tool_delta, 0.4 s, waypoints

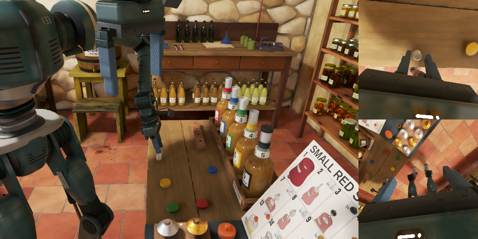R -70 147 447, 0 100 0, -51 0 -86, 110. L -66 599 929, 26 97 -2, -9 0 -100, 33. Base. Camera 655, 1 45 89, 100 -3 0

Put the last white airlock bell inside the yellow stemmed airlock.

R500501499 L497500512500500499500 B500500500
